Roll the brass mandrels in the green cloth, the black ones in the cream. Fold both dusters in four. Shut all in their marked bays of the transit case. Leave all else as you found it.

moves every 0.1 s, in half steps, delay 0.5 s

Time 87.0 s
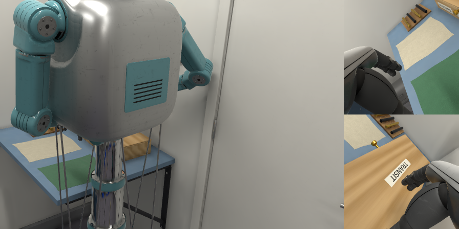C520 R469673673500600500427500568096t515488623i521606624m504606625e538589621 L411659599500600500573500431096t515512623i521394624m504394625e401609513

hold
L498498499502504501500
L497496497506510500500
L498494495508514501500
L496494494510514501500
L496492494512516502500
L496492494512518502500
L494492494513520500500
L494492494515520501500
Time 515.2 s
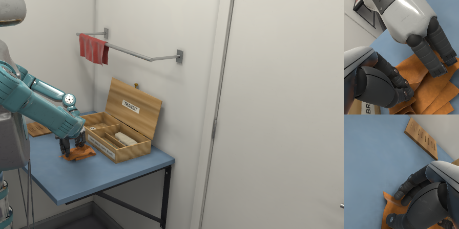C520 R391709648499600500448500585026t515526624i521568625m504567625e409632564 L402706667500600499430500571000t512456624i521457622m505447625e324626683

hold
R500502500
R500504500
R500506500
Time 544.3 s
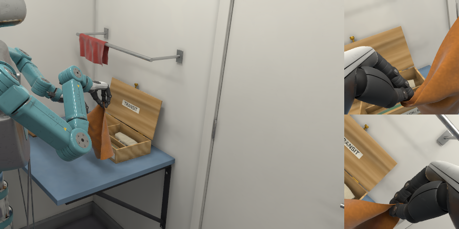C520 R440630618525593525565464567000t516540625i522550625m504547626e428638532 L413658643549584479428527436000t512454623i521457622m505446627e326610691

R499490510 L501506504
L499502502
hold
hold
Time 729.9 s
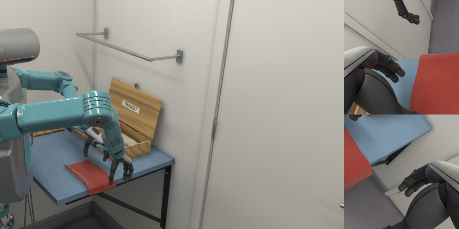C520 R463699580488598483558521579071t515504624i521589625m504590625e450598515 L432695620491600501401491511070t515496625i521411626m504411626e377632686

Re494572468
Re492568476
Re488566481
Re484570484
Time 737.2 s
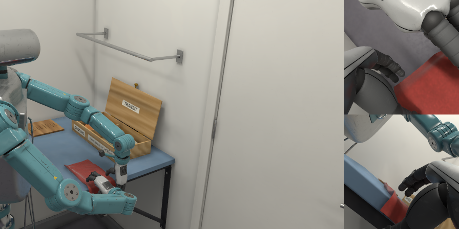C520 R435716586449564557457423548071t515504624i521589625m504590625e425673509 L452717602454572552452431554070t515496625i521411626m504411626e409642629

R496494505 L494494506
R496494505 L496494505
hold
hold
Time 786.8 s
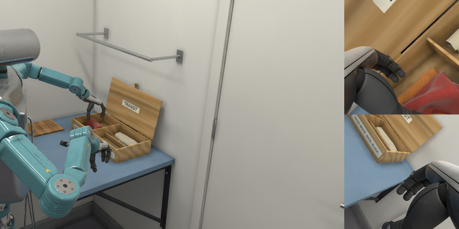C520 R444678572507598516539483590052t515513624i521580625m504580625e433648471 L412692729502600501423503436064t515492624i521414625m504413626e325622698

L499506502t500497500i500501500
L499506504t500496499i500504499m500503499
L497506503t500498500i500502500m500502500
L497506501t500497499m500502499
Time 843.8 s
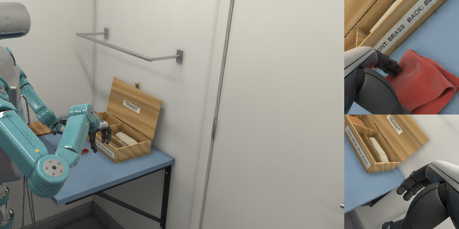C520 R444656572507598516539482590052t515513624i521580625m504580625e425634473 L392712665502600501422502438096t515510624i521399625m504397625e320628688

Lt500504499i500499499
Lt500504499i500499499
Lt500503499
Lt500503499i500499500
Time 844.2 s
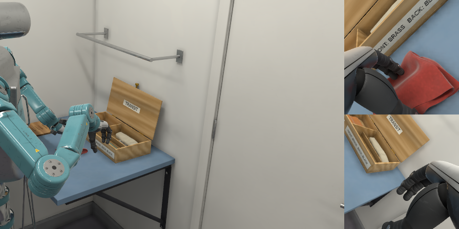C520 R444656572507598516539482590052t515513624i521580625m504580625e425634473 L392712665502600502422502438074t515495626i521407627m504405625e320628688

Lm500501500
hold
hold
hold
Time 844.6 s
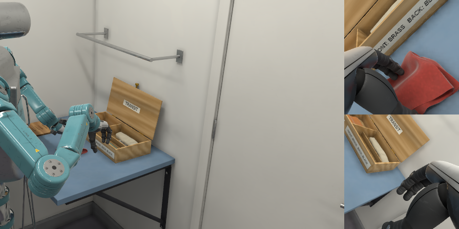C520 R444656572507598516539482590052t515513624i521580625m504580625e425634473 L392712665502600502422502438076t515497625i521406626m504405625e320628688

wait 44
L500498500
L500494500
L499492502
L499492502
L502490501
L502490501t500505500i500496500m500495500
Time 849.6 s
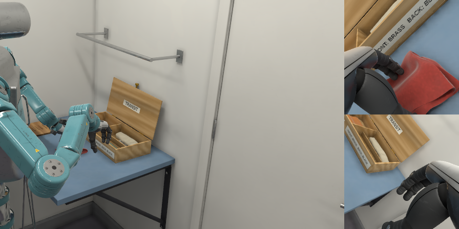C520 R444656572507598516539482590052t515513624i521580625m504580625e425634473 L392712665502600502422502438079t515500625i521405626m504405625e320628688

L500494500
hold
hold
hold
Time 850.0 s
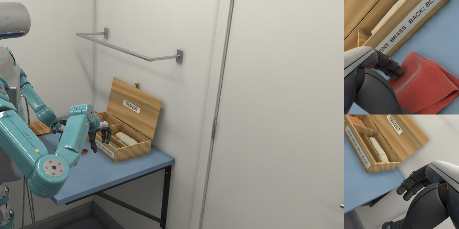C520 R444656572507598516539482590052t515513624i521580625m504580625e425634473 L392710665502600501422502438079t515500625i521405626m504406625e320627688

L500494500t500498500i500501500m500503500
L499490502t500492500i500507500m500508500
L501488503t500489500i500510500m500512500
L502488501t500489500i500510499m500512500
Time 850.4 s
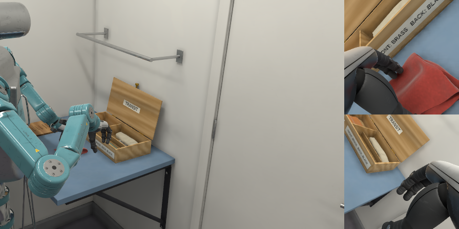C520 R444656572507598516539482590052t515513624i521580625m504580625e425634473 L392709665502600501422502438089t515505624i521401626m504401625e320627688

L501486503499502502500t500490500i500509499m500512500
L501486504499504502500t500489500i500510500m500512500
L502488507500504500500t500490500i500512500m500512500
L504488508500504500500t500490500i500511500m500505500
Lt500497500i500505500m500505500
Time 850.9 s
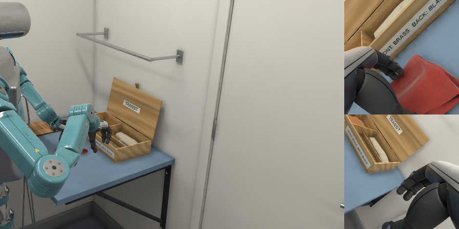C520 R444656572507598516539482590052t515513624i521580625m504580625e425634473 L392707665502600501422502438075t515498625i521408626m504408625e320626689

L503500503497502501500t500497500i500504500
L501508503t500501500i500501500m500501500
L501514503t501495499i500505499m500502499
L500516500t500498500i500501500m500501500
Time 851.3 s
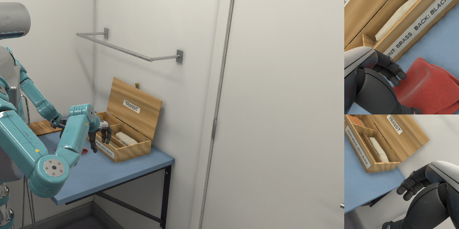C520 R444656572507598516539482590052t515513624i521580625m504580625e425634473 L392704666501600501421502439049t515486625i521420626m504423625e320623690

L500514500t500496500i500502500m500502500
L500512500t500499500i500499500m500499500
L500512500i500499500m500499500
L500512500t500501500
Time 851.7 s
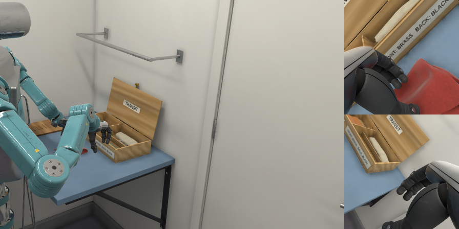C520 R444656572507598516539482590052t515513624i521580625m504580625e425634473 L393704667501600500420501441039t515482625i521427625m504427625e320622691

L499510497
L498510499
L500510500
L500508500
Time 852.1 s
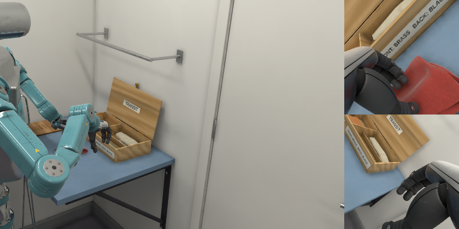C520 R444656572507598516539482590052t515513624i521580625m504580625e425634473 L393707667501600500420501441034t515478625i521429625m504428625e320624690

L500506500
hold
hold
hold
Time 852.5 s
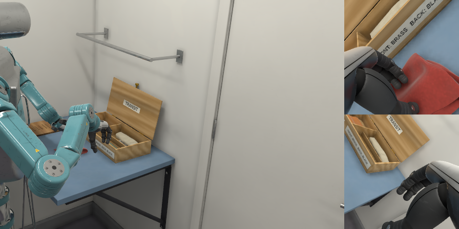C520 R444656572507598516539482590052t515513624i521580625m504580625e425634473 L393710667501600500420500441036t515479624i521428625m504427625e320625689

hold
L500502500
hold
L500502500
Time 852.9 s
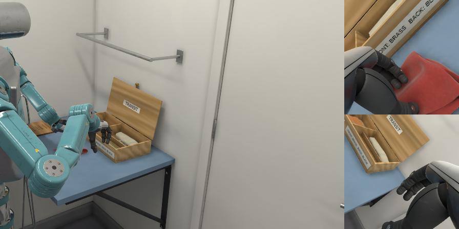C520 R444656572507598516539482590052t515513624i521580625m504580625e425634473 L393711667501600500420500441036t515479624i521428625m504427625e320626689

L500502500
hold
L500502500
hold
L500502500
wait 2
L500502500
Lt500507499i500494500m500494500
Lt500514499i500486500m500487500
Lt500522499i500479499m500479499
Lt501522499i500479499m500480499
Lt501518499i500484499m500484499
Lt501511499i500496500m500495500
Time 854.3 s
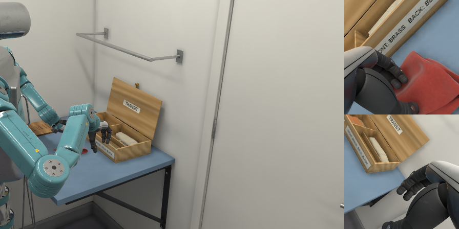C520 R444656572507598516539482590052t515513624i521580625m504580625e425634473 L393711667501600500420501441036t515479624i521428625m504427625e320627689

Lt500502501i500504501m500501501
Lt500488502i500510501m500506501
Lt500480502i500512501m500507501
Lt500479501i500511501m500507500
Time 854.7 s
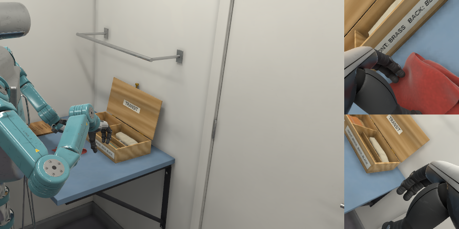C520 R444656572507598516539482590052t515513624i521580625m504580625e425634473 L393712667501600500420501441072t515496624i521409625m504409625e320627688

Lt500484500i500508500m500505500
Lt500490499i500506500m500505500
Lt500495499i500504499m500505500
Lt500497499i500504499m500506499
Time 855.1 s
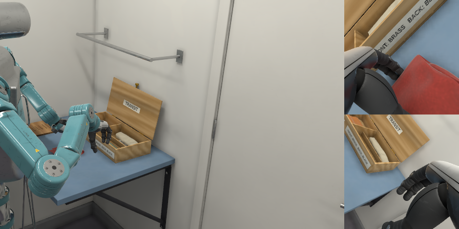C520 R444656572507598516539482590052t515513624i521580625m504580625e425634473 L393712667500600500420500441083t516504624i521407625m504405625e320627688

Lm500506500
Lt500499500i500502500
hold
Lm500502500
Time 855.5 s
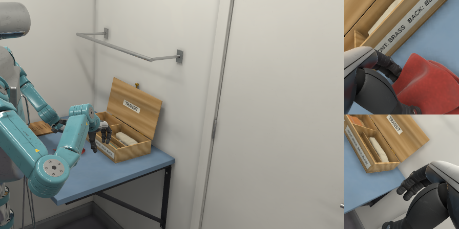C520 R444656572507598516539482590052t515513624i521580625m504580625e425634473 L393711667500600500420500441054t515484625i521418626m504412625e320626689

Li500501500
hold
Lm500501500
Lt500501500
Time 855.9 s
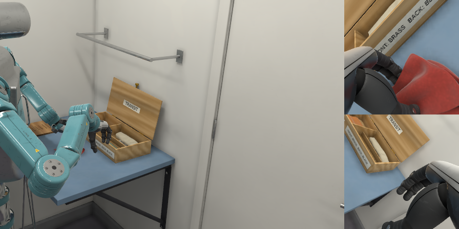C520 R444656572507598516539482590052t515513624i521580625m504580625e425634473 L393712667500600500420500441047t515482624i521422625m504419625e320627688

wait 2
L502496501
L502492501
L501488503t500501500m500501500
L503486503
L504486501
L502484501
L501482503
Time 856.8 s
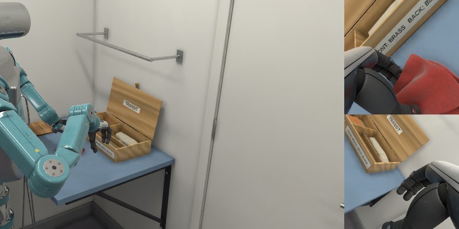C520 R444656572507598516539482590052t515513624i521580625m504580625e425634473 L393711667500600500420500441046t515483624i521423625m504421625e320626689

L501482503i500499500
L502482501
L502482501
L502482501
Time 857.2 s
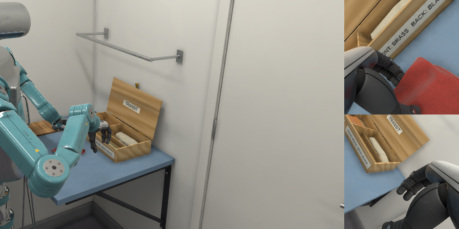C520 R444656572507598516539482590052t515513624i521580625m504580625e425634473 L393708668501600500420501441046t515484624i521423625m504422625e320625689

L500484500
L500484500
L502486501
L502488501
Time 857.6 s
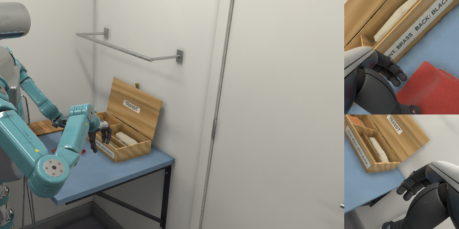C520 R444656572507598516539482590052t515513624i521580625m504580625e425634473 L394705668501600500420501441046t515484624i521422625m504422625e320622690

L500488500
hold
hold
hold
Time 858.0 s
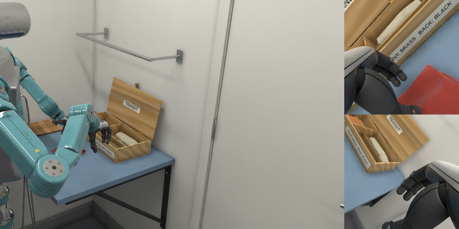C520 R444656572507598516539482590052t515513624i521580625m504580625e425634473 L394701668501600500420500441047t515484624i521422625m504422625e319620691

R509502493500504500500 L499502497500502500500t500495500i500505500m500505500
R516506484500506500500 L497504497
R520510479500506500500 L497504497
R522510478500508500500 L498504495500502500500t500496500i500504500m500505500
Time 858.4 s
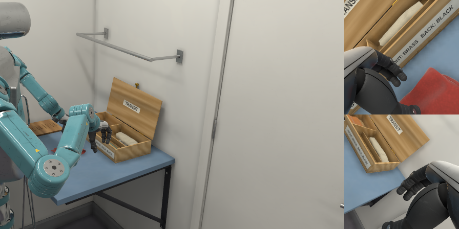C520 R444656572507598516539482590052t515513624i521580625m504580625e425634473 L394699668501600500420501441047t515484624i521422625m504422625e319619692

R525512477500508500500 L498506495t500497500i500504500m500505500
R526512475500510500500 L498508495500502500500t500497500i500504500
R526512473500510500500 L497508497500502500500t500497500i500504500m500505500
R530514470500510500500 L497506497500504500500t500496500i500504500m500505500
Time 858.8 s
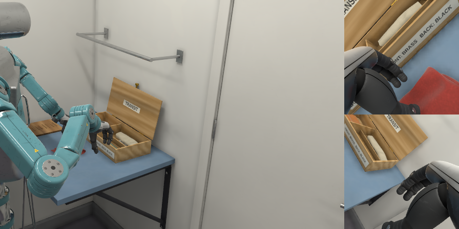C520 R446657571508598516541482589052t515513624i521580625m504580625e425634472 L394699668501600500419501441040t515481624i521425625m504426625e319619692

R531514471500510500500 L499508497i500504500
R532514469500512500500 L498510499t500496500i500504500m500505500
R532514469500512500500 L498510499t500496500i500504500m500505500
R533514467500512500500 L498510499t500496500i500504500m500505500
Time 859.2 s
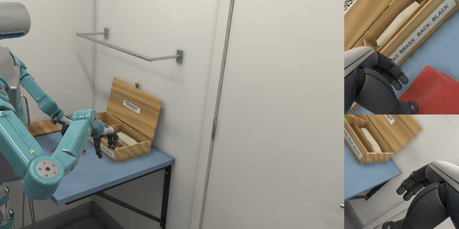C520 R451659566509598515547482587052t515513624i521580625m504580625e422633468 L393700667501600500418501442031t515477624i521430625m504431625e319620691

R533514467500512500500 L500510500t500496500i500504500m500505500
R535514466500512500500 L500510500t500496500i500504500m500505500
R535516468500512500500 L500512500t499496500i500504500m500505500
R535516468500512500500 L500512500t499496500i500504500m500505500
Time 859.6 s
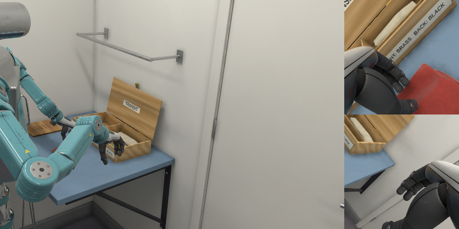C520 R458662559510598515554482583052t515513624i521580625m504580625e420631463 L393702666501600500417501444023t515473624i521435625m504436625e319620691

R533516465500512500500 L500510500t500496500i500505500m500505500
R533514467500512500500 L500510500t500496500i500505500m500504500
R532514469498512499500 L500510500t500495500i500505500
R532514469498512499500 L500510500t500495500i500505500
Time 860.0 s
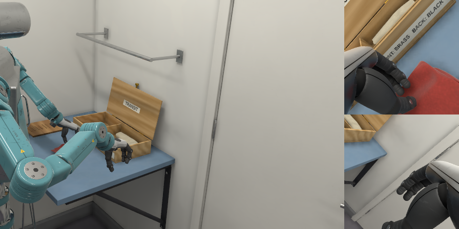C520 R465665552511598514561482577052t515513624i521580625m504580625e418629460 L393704666501600500417501444013t516469624i521439625m504442625e319622690

R531514471500512500500 L500510500t500495500
R530512470500510500500 L500508500t500495500
R529512472500510500500 L500508500t500496499i500504499m500502500
R528512474500510500500 L500508500t501491497i499507498m500505499
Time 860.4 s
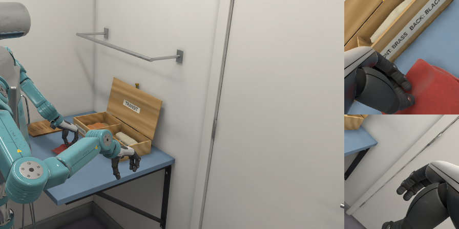C520 R473669545512598513567483572052t515513624i521580625m504580625e416628457 L393707666501600500417501444003t515464624i521445625m504448625e319623690

R525510477500508500500 L500508500t501487495i499511496m500506498
R522510478500508500500 L500508500m500506497
R520510479500508500500 L500506500t502487495i499510496
R516508484500506500500 L500506500
